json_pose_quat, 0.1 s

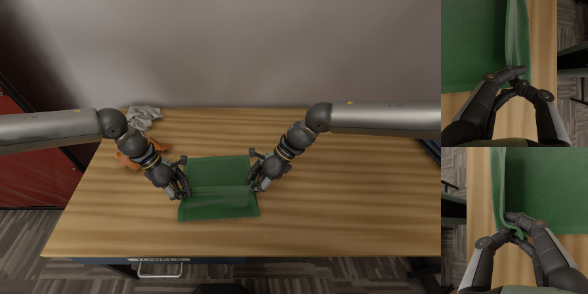R 467 -108 859, -21 49 -84, 98 6 -21, 0, tips 0 -3 144, 23 -8 143, 0 14 148, -23 -6 142. L 441 122 857, -21 -49 -85, -98 5 21, 0, tips 0 0 142, 23 10 142, 0 -17 149, -23 4 142. Base. Head 0 49. Camera 133 0 1443, 66 0 -75, 0 -100 0
{"right": {"position": [0.467, -0.108, 0.859], "rotation": [0.260, -0.679, -0.678, -0.104], "gripper": 0.000, "thumb": [0.000, -0.003, 0.144], "index": [0.023, -0.008, 0.143], "middle": [0.000, 0.014, 0.148], "ring": [-0.023, -0.006, 0.142]}, "left": {"position": [0.441, 0.122, 0.857], "rotation": [0.257, 0.680, -0.679, 0.105], "gripper": 0.000, "thumb": [0.000, 0.000, 0.142], "index": [0.023, 0.010, 0.142], "middle": [0.000, -0.017, 0.149], "ring": [-0.023, 0.004, 0.142]}, "base": [0.000, 0.000, 0.000], "head": [0.001, 0.850]}

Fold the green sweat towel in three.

{"right": {"position": [0.478, -0.107, 0.847], "rotation": [0.270, -0.679, -0.677, -0.087], "thumb": [0.000, 0.015, 0.133], "index": [0.023, -0.010, 0.141], "middle": [0.000, -0.003, 0.142]}, "left": {"position": [0.450, 0.123, 0.845], "rotation": [0.267, 0.680, -0.678, 0.089], "thumb": [0.000, -0.012, 0.134], "index": [0.023, 0.010, 0.141], "middle": [0.000, 0.002, 0.141], "ring": [-0.023, 0.005, 0.142]}, "head": [0.001, 0.852]}
